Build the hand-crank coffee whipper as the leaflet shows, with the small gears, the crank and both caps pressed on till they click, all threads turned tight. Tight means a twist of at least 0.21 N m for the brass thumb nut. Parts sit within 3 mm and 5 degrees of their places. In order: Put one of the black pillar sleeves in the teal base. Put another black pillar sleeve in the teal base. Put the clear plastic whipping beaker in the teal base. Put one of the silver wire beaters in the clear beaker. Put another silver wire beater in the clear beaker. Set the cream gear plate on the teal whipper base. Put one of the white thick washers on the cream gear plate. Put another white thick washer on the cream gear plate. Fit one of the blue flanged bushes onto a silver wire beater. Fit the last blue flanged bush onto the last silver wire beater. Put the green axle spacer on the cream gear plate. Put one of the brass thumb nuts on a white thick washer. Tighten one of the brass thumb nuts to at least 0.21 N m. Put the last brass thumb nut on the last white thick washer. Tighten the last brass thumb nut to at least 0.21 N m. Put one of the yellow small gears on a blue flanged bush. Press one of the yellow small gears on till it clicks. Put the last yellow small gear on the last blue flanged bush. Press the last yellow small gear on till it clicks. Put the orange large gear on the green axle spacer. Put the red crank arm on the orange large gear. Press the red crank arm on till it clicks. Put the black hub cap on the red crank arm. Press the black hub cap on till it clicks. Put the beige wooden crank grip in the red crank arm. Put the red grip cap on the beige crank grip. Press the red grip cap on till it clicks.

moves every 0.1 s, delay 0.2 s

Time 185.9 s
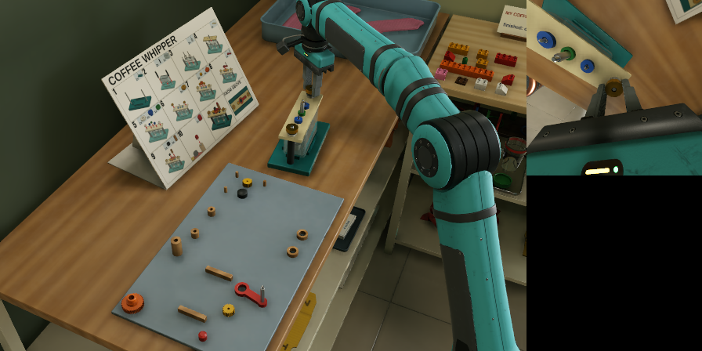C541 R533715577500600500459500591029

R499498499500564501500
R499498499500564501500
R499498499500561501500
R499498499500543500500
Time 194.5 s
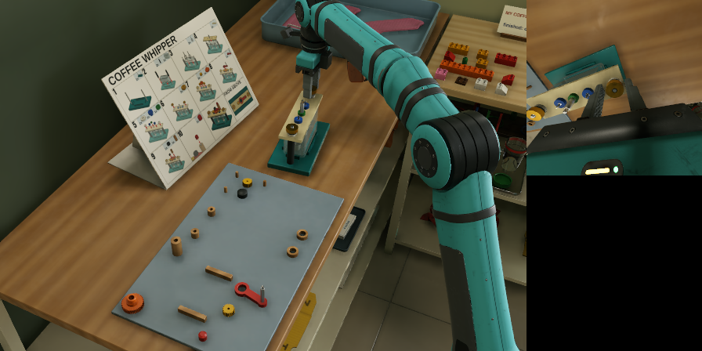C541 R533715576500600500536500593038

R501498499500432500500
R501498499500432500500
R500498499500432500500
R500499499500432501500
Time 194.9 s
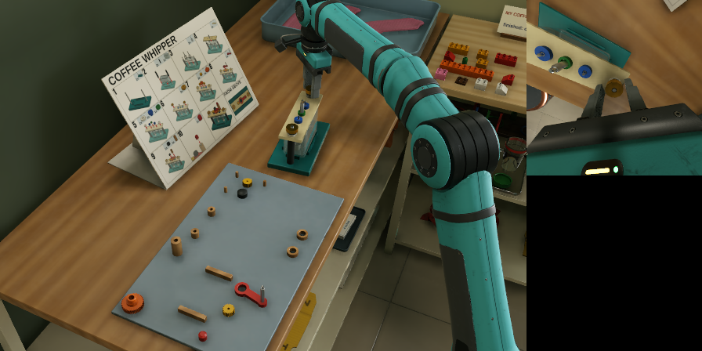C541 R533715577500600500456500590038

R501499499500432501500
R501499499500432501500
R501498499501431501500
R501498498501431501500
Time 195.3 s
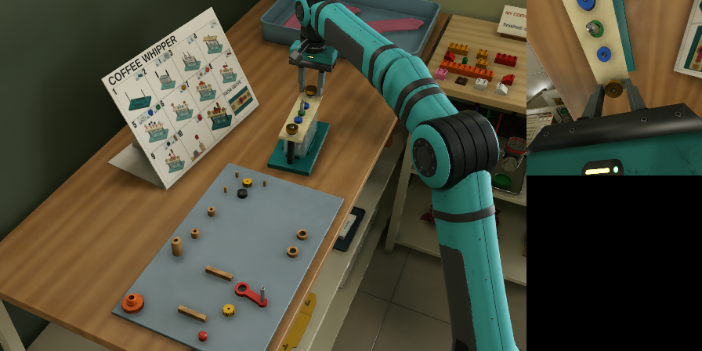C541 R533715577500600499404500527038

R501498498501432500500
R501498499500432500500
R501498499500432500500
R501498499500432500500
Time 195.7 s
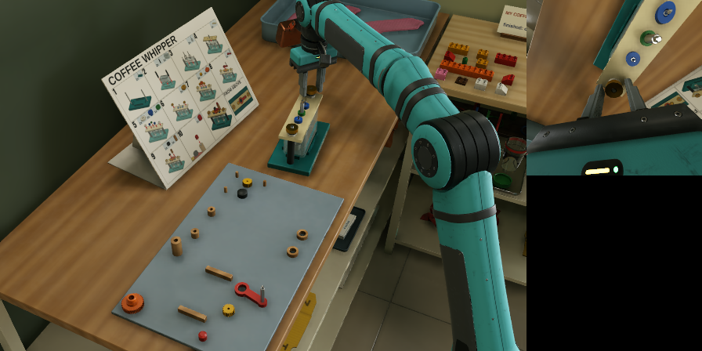C541 R533715576500600500415500447038

R501498499500432500500
R501498499500432500500
R501499499499432500500
R501498499499432500500
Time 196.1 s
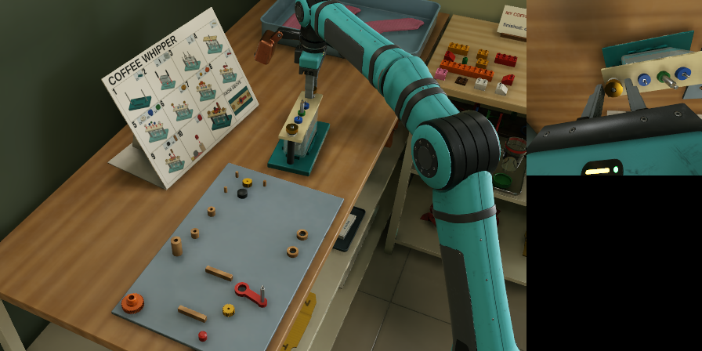C541 R533715576500600500482500402038

R501498499499432500500
R501498499500432500500
R501499499500432500500
R501498499500432500500
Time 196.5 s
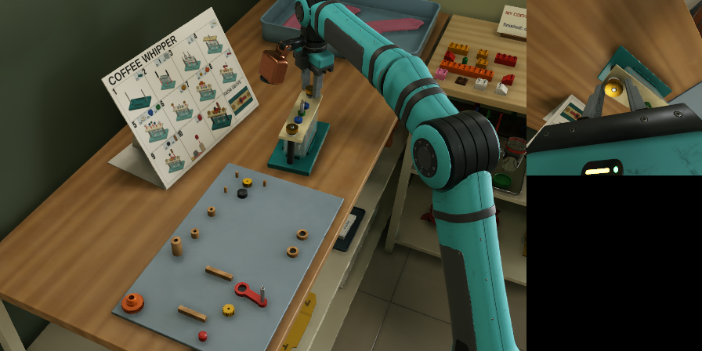C541 R533715576500600500561500421038

R501498499500435500500
R501498499500455500500
R501498499500477500500
hold
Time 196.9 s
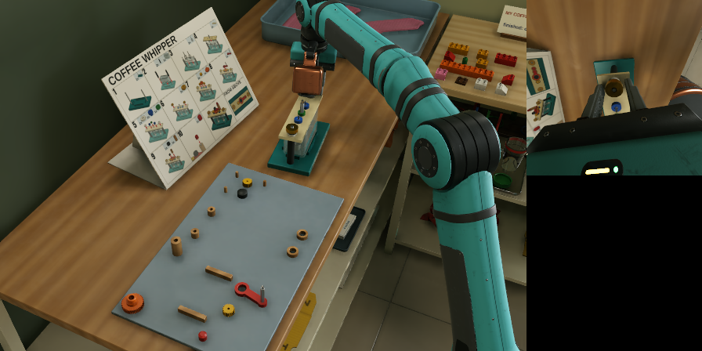C541 R533715576500600500599500490038

hold
hold
R500499499500501500485
hold
R501499499500500500500
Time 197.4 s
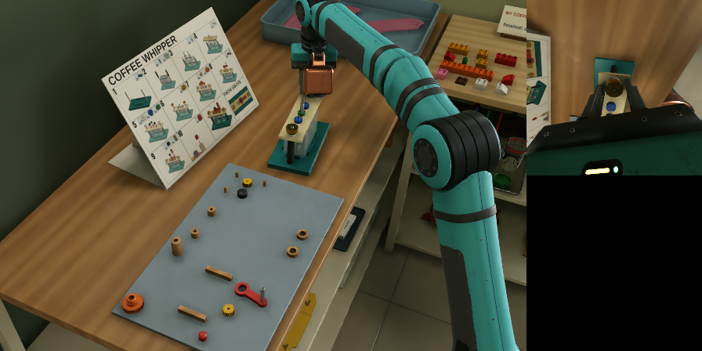C541 R533715576500600500600500501038

hold
R501499499500501500500
R500499499500508500500
R500499499500518500490
R500499499500536500500
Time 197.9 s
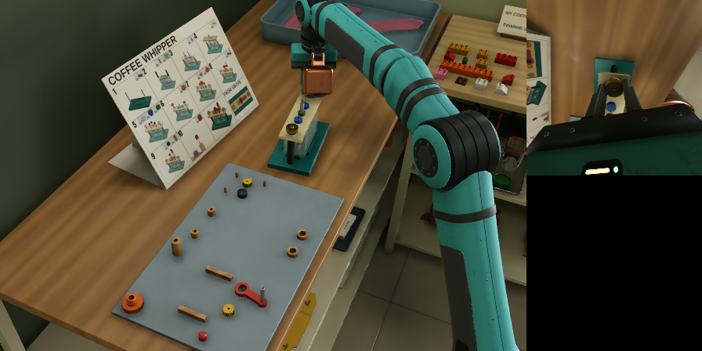C541 R533715576500600500600500500029

R500499499500553500500
R500499499500564500500
R500499499500568500500
R501499499500568500500
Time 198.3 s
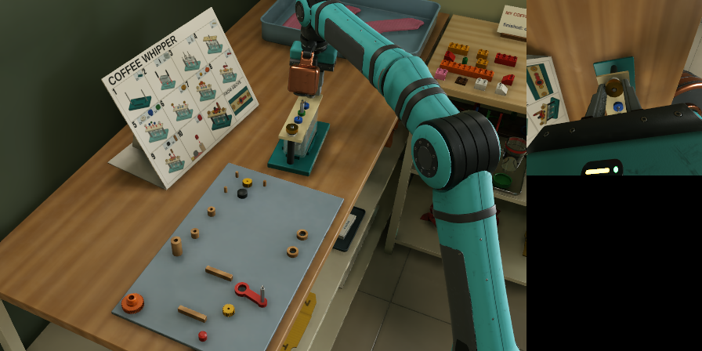C541 R533715576500600500593500464029

R501499499500568500500
R501499499500568500500
R500499499500568500500
R500499498500568500500
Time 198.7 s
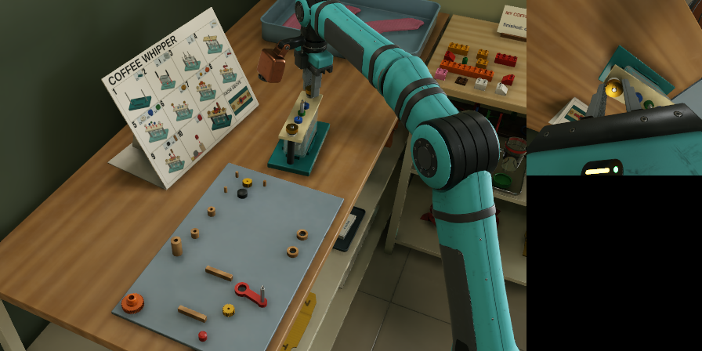C541 R533715576500600500537500407029

R500499498500568500500
R500499498500568501500
R501499498501568500500
R501499498501568500500
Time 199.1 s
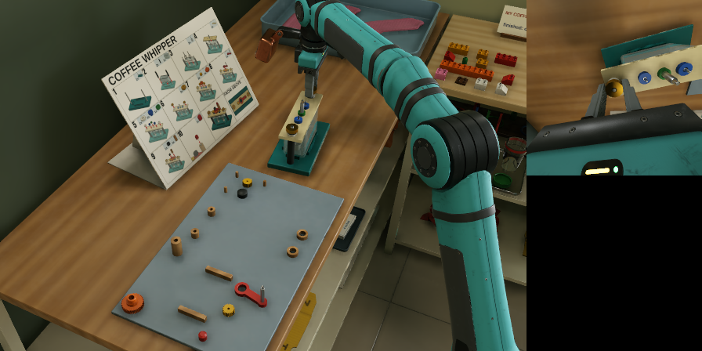C541 R533715577500600500456500410029

R500499498500569500500
R500499498500569500500
R500499498500568500500
R500498498500568500500
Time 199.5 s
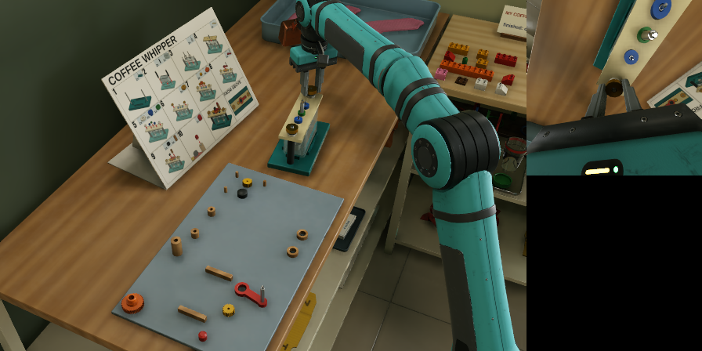C541 R533715577500600500404500472029

R500498498500568500500
R500498498500568500500
R500498498500568500500
R500498498500568500500
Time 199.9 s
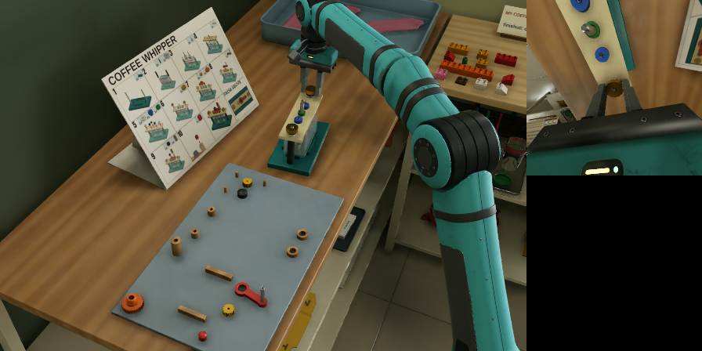C541 R533715577500600500415500553029

R500498498500568500500
R500498498500568500500
R500498498500568500500
R500498499500568500500
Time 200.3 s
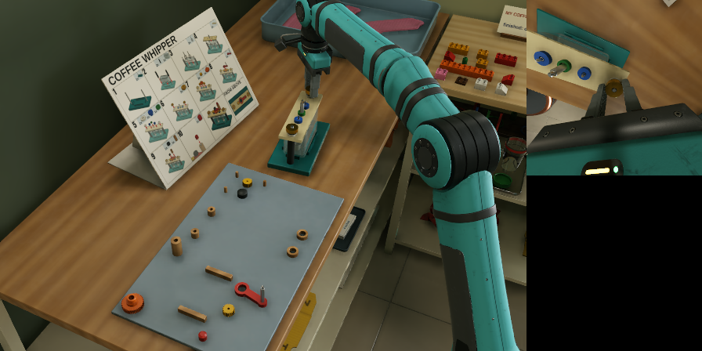C541 R533715577500600500482500598029

R500498499500565500500
R500498499500545500500
R500498499500523500500
hold
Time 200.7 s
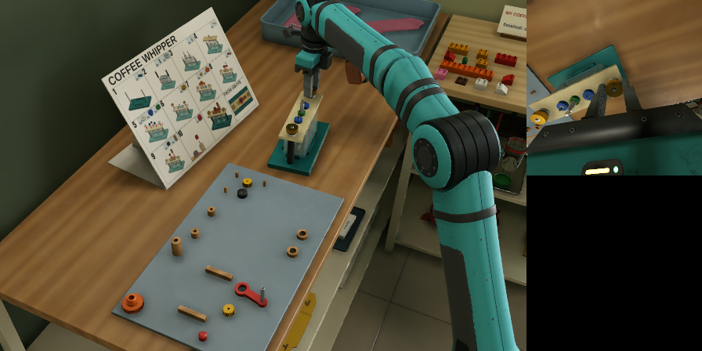C541 R533715576500600500560500580029

hold
hold
R500498499500492500510
R500499499500482500509
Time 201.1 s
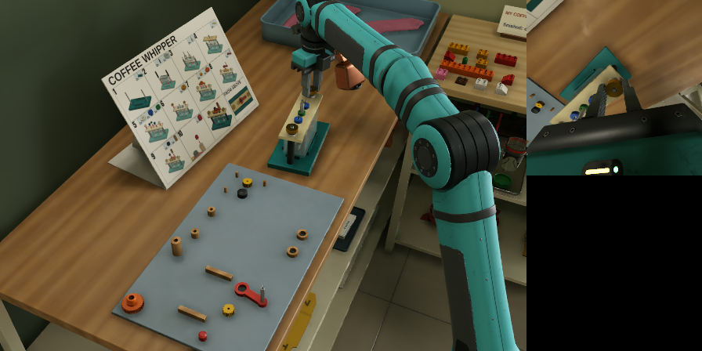C541 R533715576500600500575500566029

R501499499500463500500
R501498499500447500500
R501498499500436500500
R501498499500432500500
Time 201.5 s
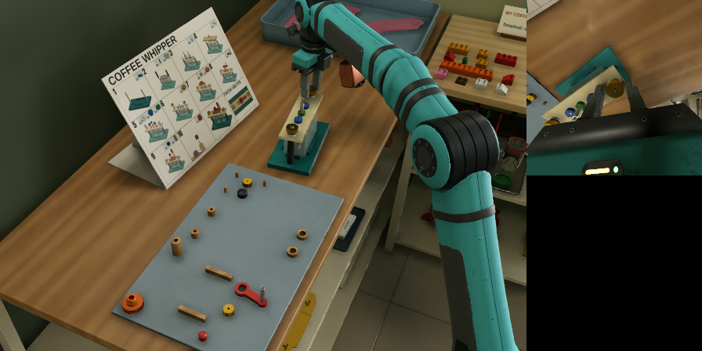C541 R533715576500600500561500579038

R501499499500431501500
R501498499501431501500
R501498499501432501500
R501498498501432500500
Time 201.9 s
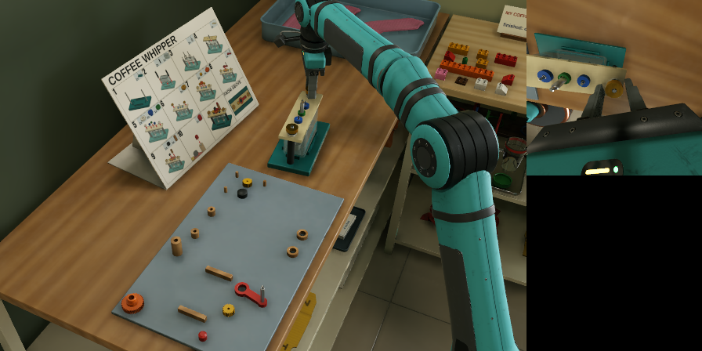C541 R533715577500600499485501599038

R501498498500432500500
R501498499500432500500
R501498499500432500500
R501498499501432501500
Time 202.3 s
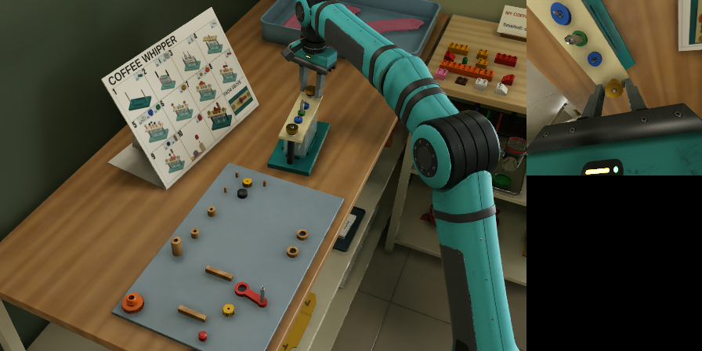C541 R533715576500600500417500555038

R501499499500432501500
R501498499500432501500
R501499499500432500500
R501498499500432500500
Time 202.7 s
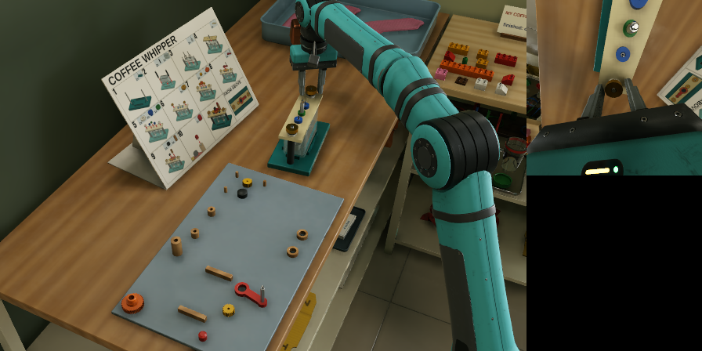C541 R533715576500600500403500476038

R501498499500432500500
R501498499500432501500
R501499499500432501500
R501498499500432500500
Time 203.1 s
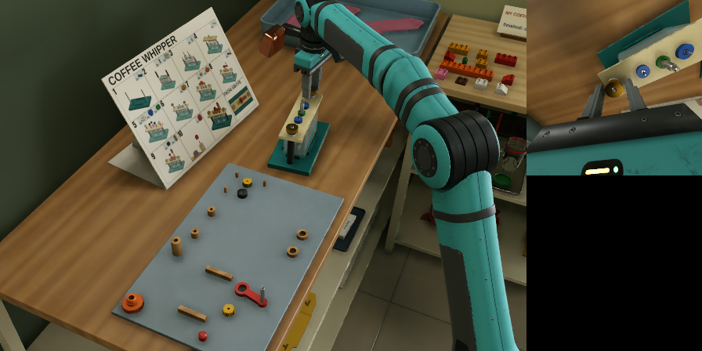C541 R533715576501600500453500412038

R501498499500432500500
R500498499500432500500
R501498499499432500500
R501498499500432500500
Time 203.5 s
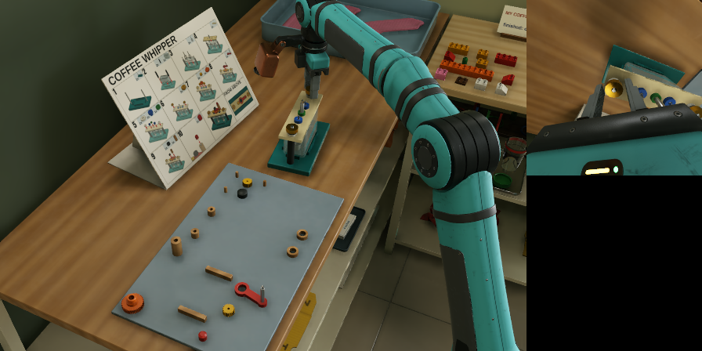C541 R533715576500600500533500406038

R501499499500431500500
R501499499500435500500
R501498499500455500500
R501498499500477499500
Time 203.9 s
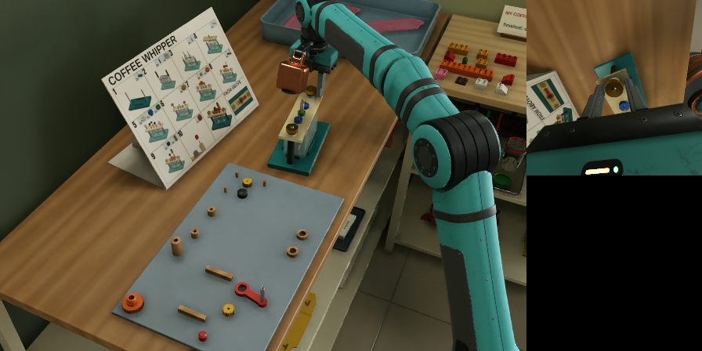C541 R533715576500600500592500461038

hold
hold
R500499499500501500500
R501498499500501500485
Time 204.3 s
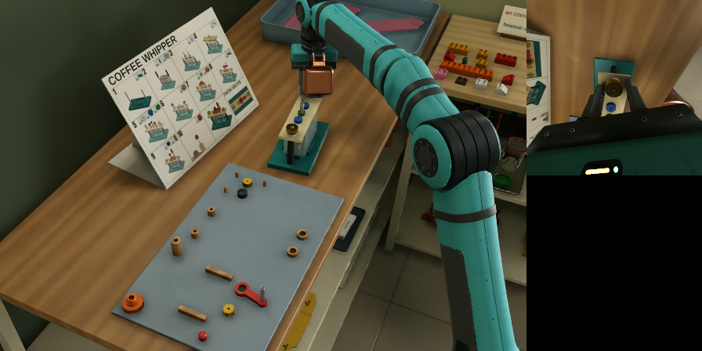C541 R533715576500600500600500501038

hold
R501498499
hold
R501498499500501500500
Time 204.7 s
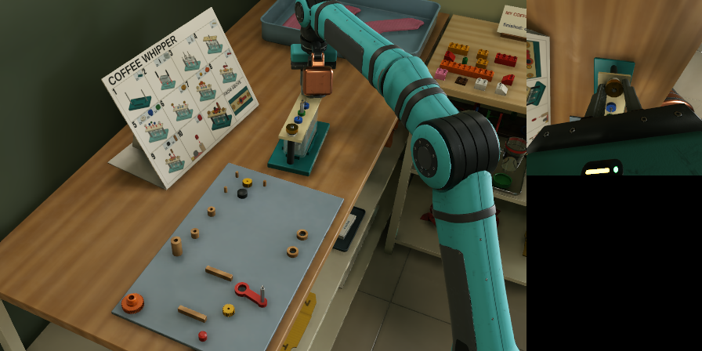C541 R533715576501600500600499501029

R500498499500508500490
R500499499500518500500
R500499499500536500500
R500499499500553500500
R501499499500564500500
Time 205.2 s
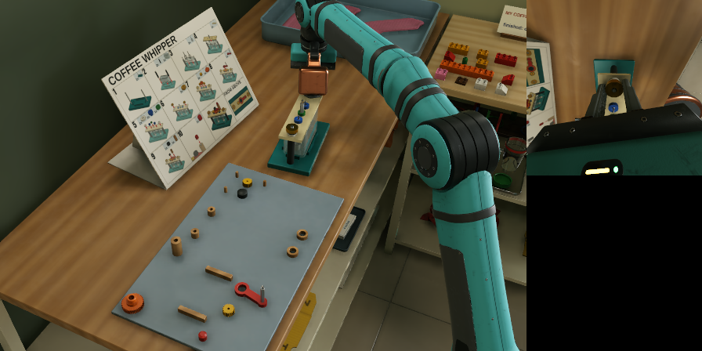C541 R533715576501600500599499488029

R501499499500567500500
R501499499500568500500
R501499499500568500500
R501498499500568500500
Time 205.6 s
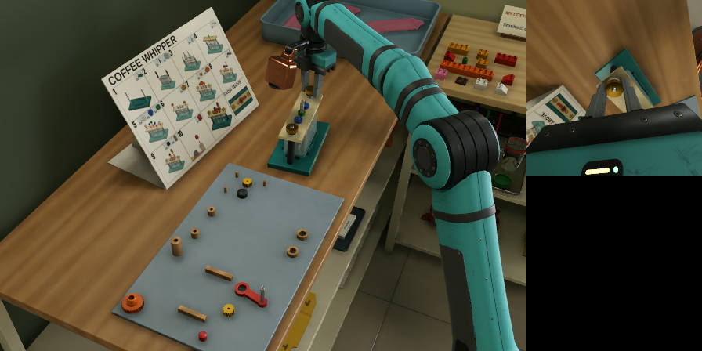C541 R533715576500600500564499423029

R501498498500568500500
R501498498501568500500
R501498498500568500500
R501498498500568500500
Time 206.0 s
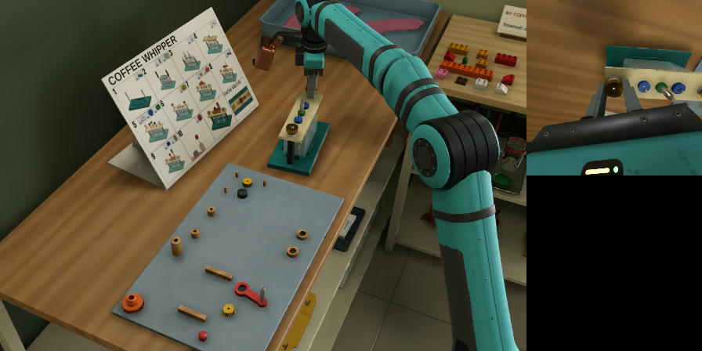C541 R533715577500600499486499401029

R501498498500568500500
R501498498500568500500
R501498498500569500500
R500498498500569500500
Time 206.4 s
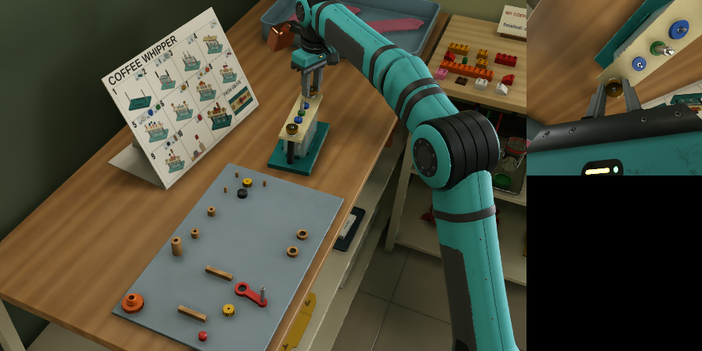C541 R533715577500600500417499444029

R500498498500568500500
R500498498500568500500
R500498498500568500500
R500498498500568500500
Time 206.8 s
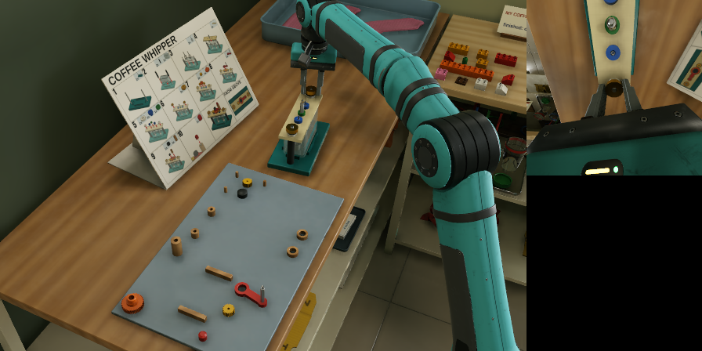C541 R533715577499600500403500524029

R500498498500568500500
R500498498500568500500
R500498498500568500500
R500498498500568500500
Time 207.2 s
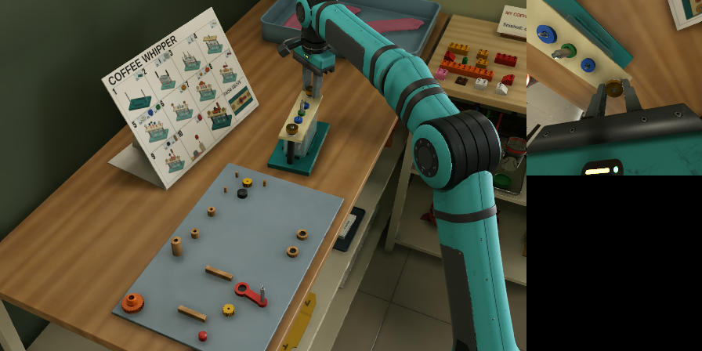C541 R533715577500600500452500588029

R500498498500568500500
R500498498500568500500
R500498498500565500500
R500498499500545500500
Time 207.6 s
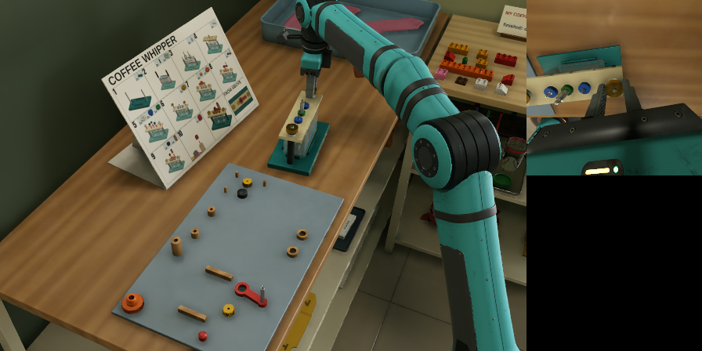C541 R533715577500600500533499594029

R500498499500523500500
hold
hold
hold
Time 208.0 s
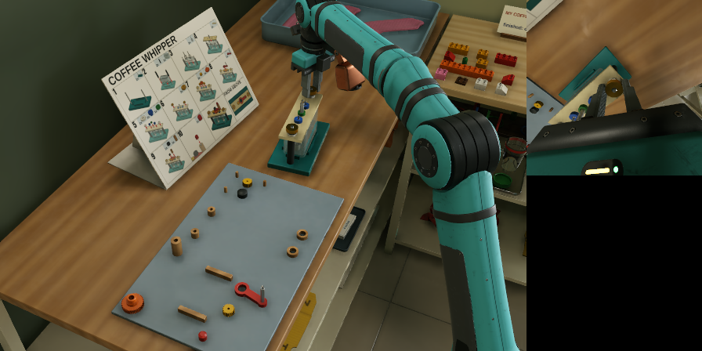C541 R533716576500600500575500567029

R500498499500492500510
R500498499500482500508
R501498499500464500500
R501498499500449500500
R502498499500439500500
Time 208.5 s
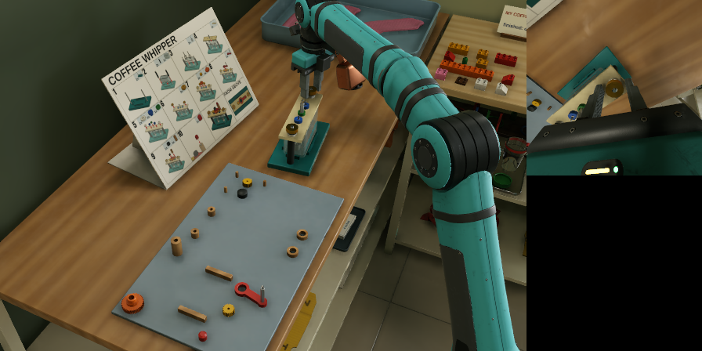C541 R533715576500600500569500572037

R501498499500435500500
R501499499500435500500
R501498498500435500500
R500498498500435500500
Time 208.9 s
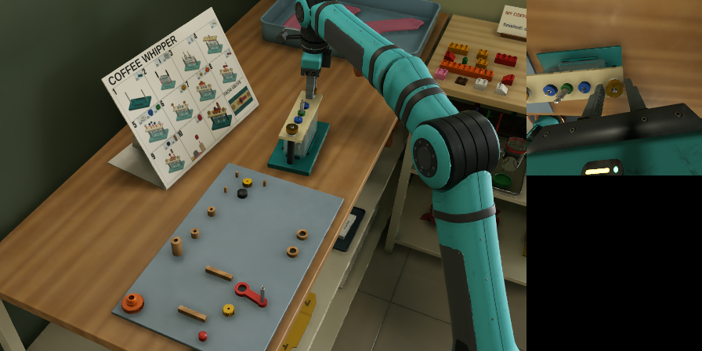C541 R533715577500600500509500600037

R501498498500435500500
R501499499500435501500
R501499499500436501500
R501498499501436501500
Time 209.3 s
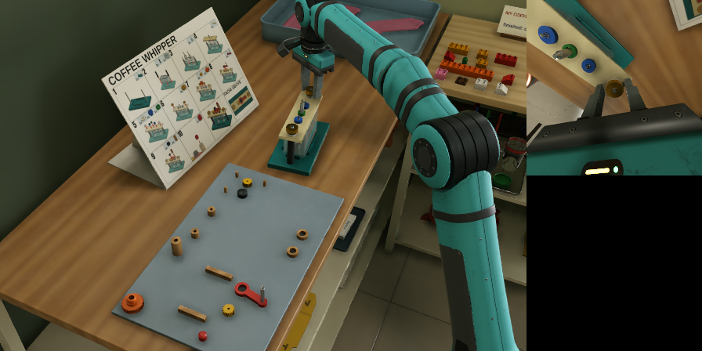C541 R533715576500600499435501576037

R501498499501435501500
R501498499501435500500
R501498499500435500500
R500498499500435500500
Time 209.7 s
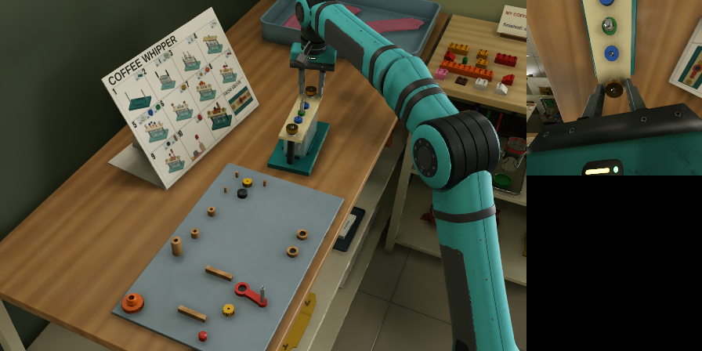C541 R533715576500600500400500508037

R501498499500435500500
R501499499500436501500
R501499499500436501500
R501498499500436500500
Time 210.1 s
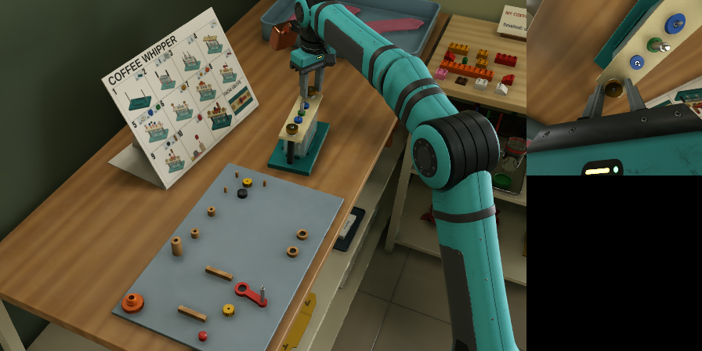C541 R533715576500600500425500434037

R501498499500435500500
R501498499500435500500
R501498499499435500500
R501498499500435500500
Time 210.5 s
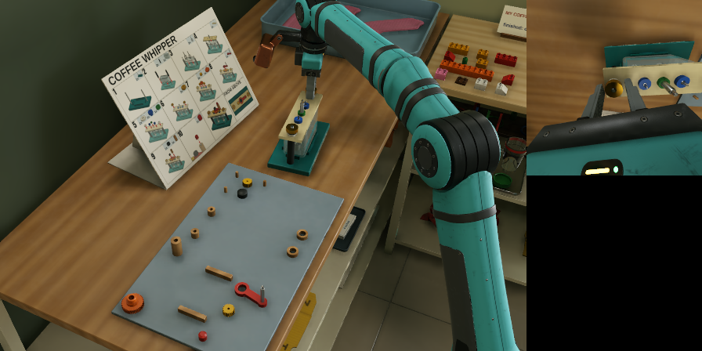C541 R533715576500600500493500400037

R501498499500435500500
R501499499500435500500
R501499499500439500500
R500499499500458500500
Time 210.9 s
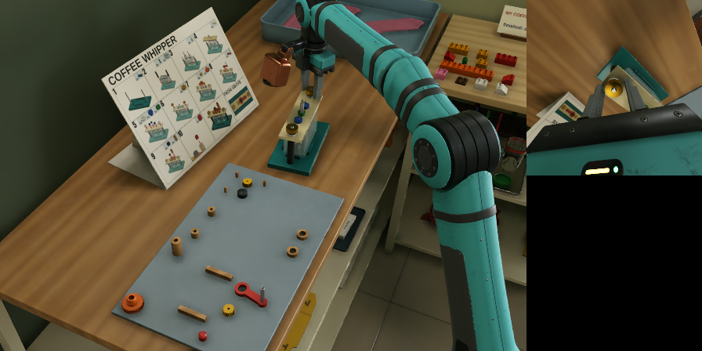C541 R533715576500600500567500426037

R501498499500479500500
hold
hold
hold
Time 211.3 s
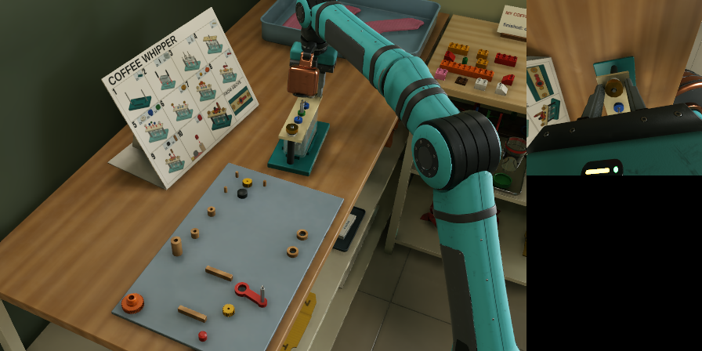C541 R533716576500600500596500473037

R500498499500500500463
hold
hold
hold
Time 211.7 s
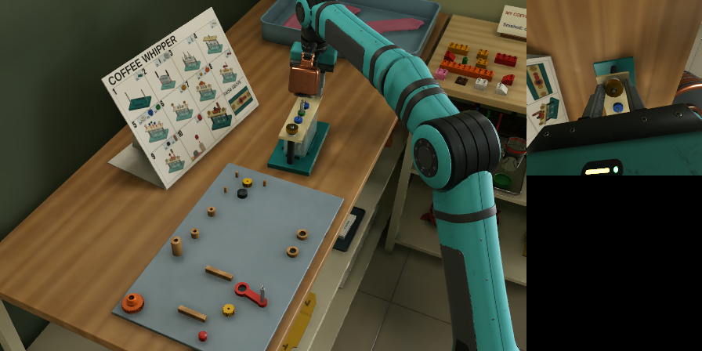C541 R533715576500600500597500474030

R501498499500501500500
R501499499500508500500
R500499499500518500500
R500499499500535500500
R500499499500549500500
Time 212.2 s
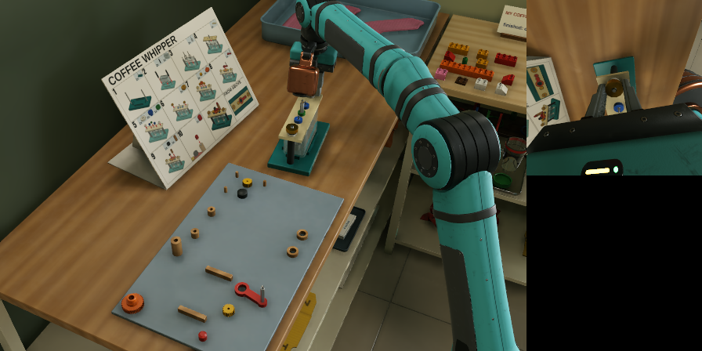C541 R533715576500600500595500469029

R500499499500559500500
R501499499500562500500
R501499499500563500500
R501499499500563500500
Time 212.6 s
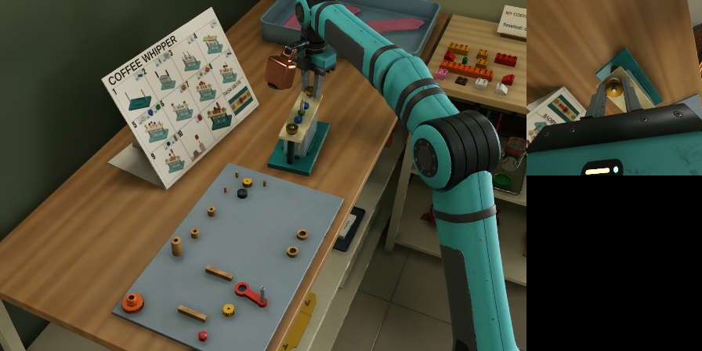C541 R533715576500600500562500422029

R501499499500563500500
R501499498500563500500
R500499498500563500500
R500499498500564500500
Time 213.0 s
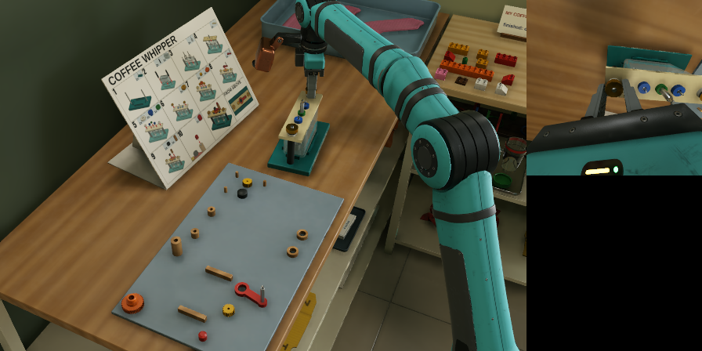C541 R533716577500600500490500401029

R500498498500564500500
R501498498500563500500
R501498498500563500500
R501498498500563500500
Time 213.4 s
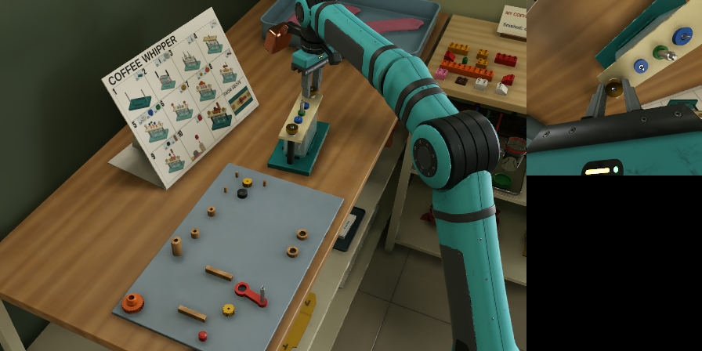C541 R533716577500600500423500436029

R500498498500563500500
R500498498500563500500
R500498498500563500500
R500498498500563500500
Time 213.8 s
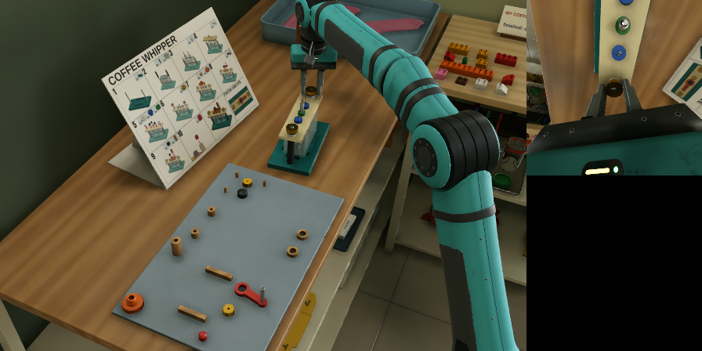C541 R533716577500600500400500508029

R500498498500563500500
R500498498500563500500
R500498498500563500500
R500498498500560500500
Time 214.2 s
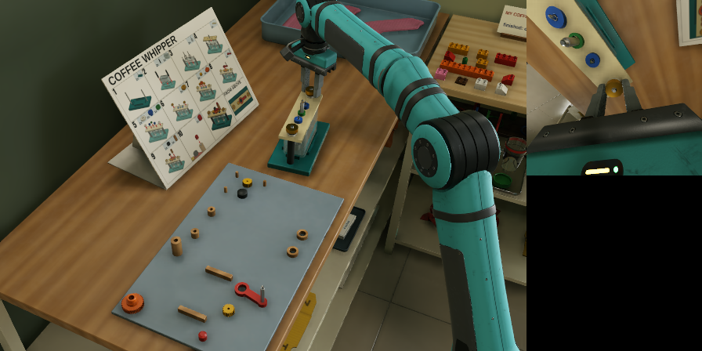C541 R533716577500600500434500575029

R500498498500542500500
R500498499500522500500
hold
hold
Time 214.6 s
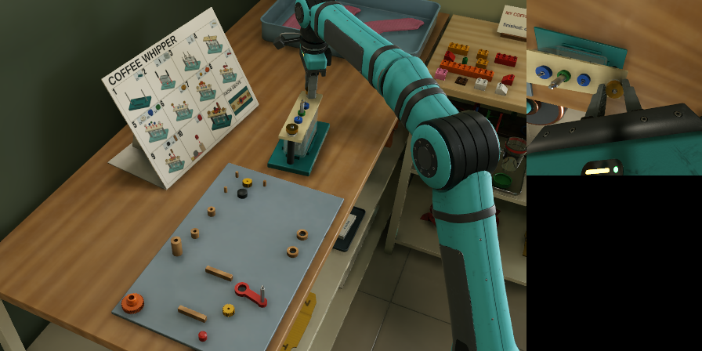C541 R532716576500600500491500600029

hold
R502498499500509500500
R502498499500516500500
R502498499500519500500
R502498499500516500500
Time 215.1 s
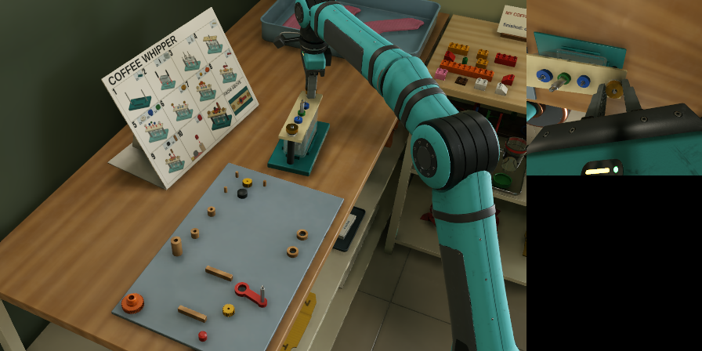C541 R532716577500600500495500600028

hold
hold
hold
hold
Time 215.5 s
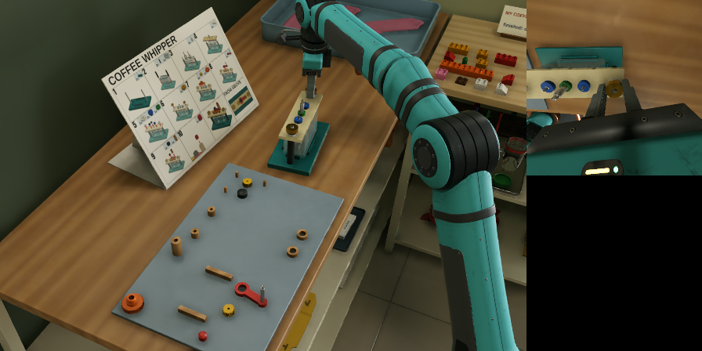C541 R533716577500600500513500599028

R501498499500502500511
hold
hold
hold
hold
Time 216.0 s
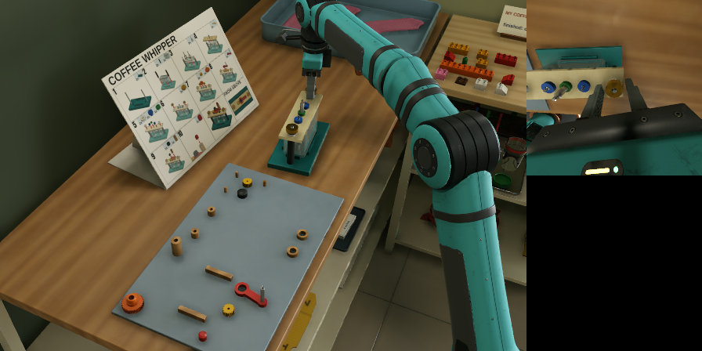C541 R533716577500600500514500599039

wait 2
R501484498
R500469496
R498455487
R494454477500499500500
